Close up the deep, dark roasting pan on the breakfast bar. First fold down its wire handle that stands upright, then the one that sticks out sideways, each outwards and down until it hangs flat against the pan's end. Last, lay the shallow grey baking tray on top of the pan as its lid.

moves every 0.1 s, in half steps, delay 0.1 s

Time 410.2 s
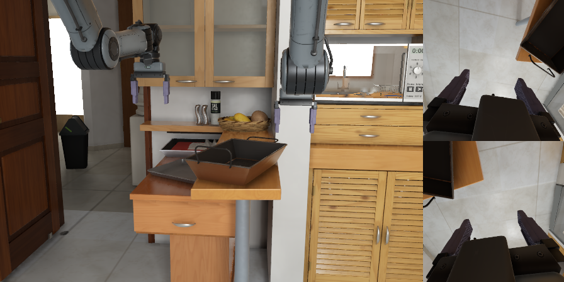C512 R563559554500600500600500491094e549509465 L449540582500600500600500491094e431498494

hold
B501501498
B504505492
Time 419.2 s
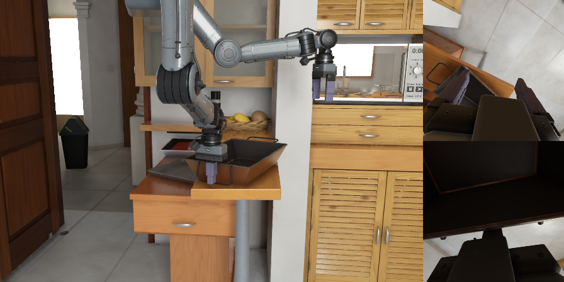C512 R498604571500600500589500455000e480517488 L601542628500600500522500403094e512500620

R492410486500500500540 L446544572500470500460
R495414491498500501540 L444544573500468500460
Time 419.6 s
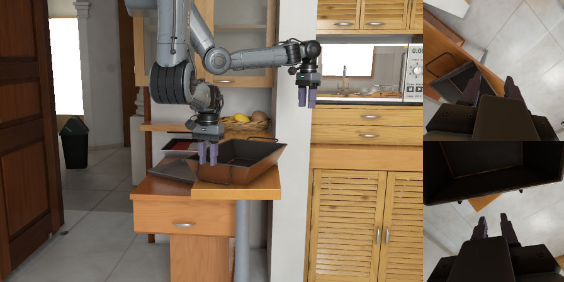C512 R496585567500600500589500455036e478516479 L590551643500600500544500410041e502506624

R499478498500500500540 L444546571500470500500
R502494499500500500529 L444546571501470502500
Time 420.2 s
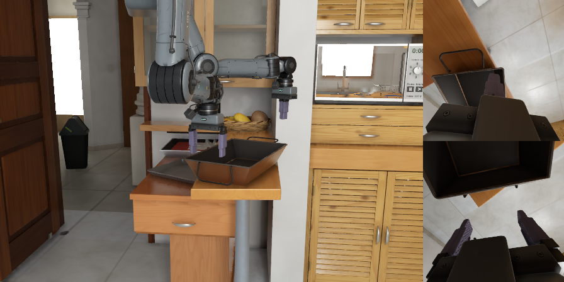C512 R496579567500600501589500455094e478516478 L571566667500600499573500432000e490511629

L448542567502470499500
L453538561500474500500
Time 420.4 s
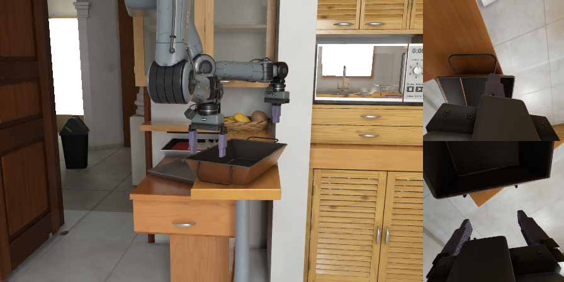C512 R496579567500600501589500455094e478516478 L565571675500600500580500440000e487511630

L464528546500480500500
L477518530500486500500
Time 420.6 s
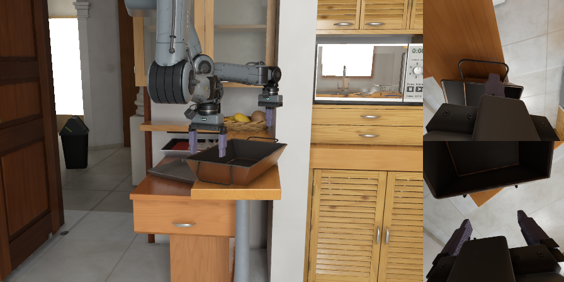C512 R496579567500600501589500455094e478516478 L560576682500600500586500449000e486512631

L489510515
hold
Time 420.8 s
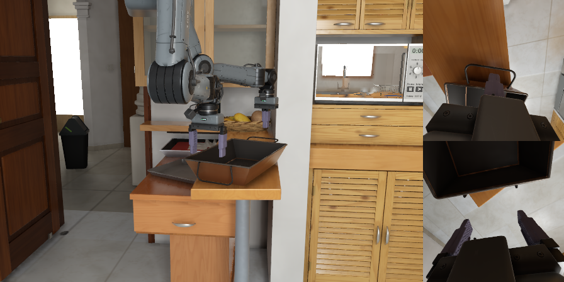C512 R496579567500600501589500455094e478516478 L557578686500600499589499454000e486512632

hold
hold
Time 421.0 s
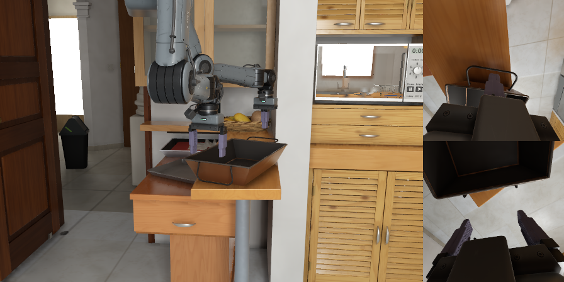C512 R496579567500600501589500455094e478516478 L557578687500600499589499455000e486512632

hold
L500520500
L500542500501500502500
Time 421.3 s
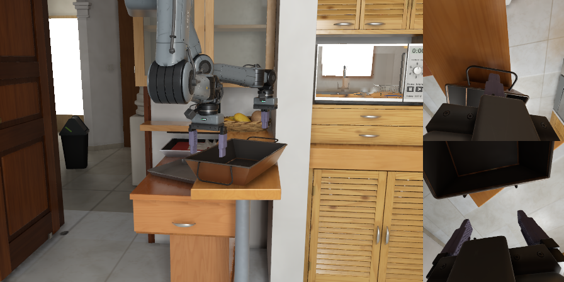C512 R496579567500600501589500455094e478516478 L557578687500600500589500455000e486512632

L502554499
L504558505502500499500
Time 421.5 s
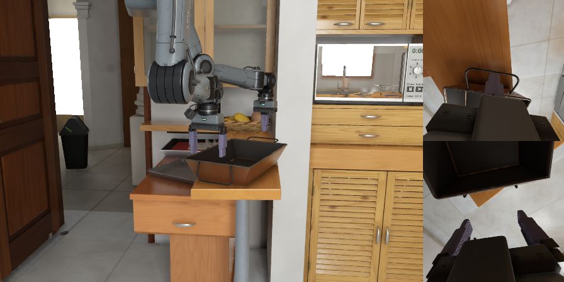C512 R496579567500600501589500455094e478516478 L556583687499600500589500455000e487511632

L504560509
L504558509
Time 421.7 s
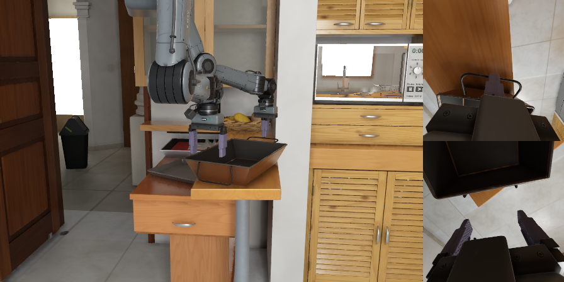C512 R496579567500600501589500455094e478516478 L557589687499600500589501455000e489510633

L504556505
L499554496
